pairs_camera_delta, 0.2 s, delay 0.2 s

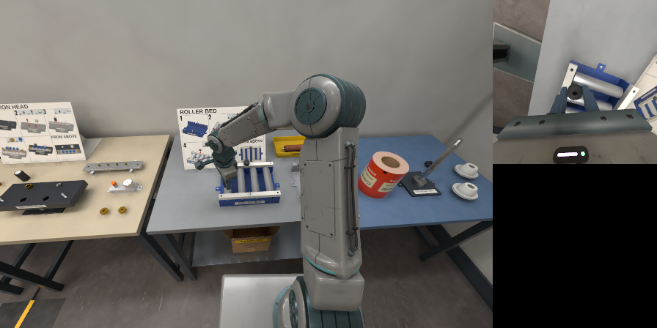R -79 78 766, 0 70 72, -49 -63 60, 29. Base. Camera 726, 0 -70 -71

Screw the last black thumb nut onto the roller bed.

position x=+68 y=+7 z=-4 rotation rx=+0.1 ry=-32.7 rz=-34.0 grip=-10 | base forward=+0 left=+0 turn_left=+0.0
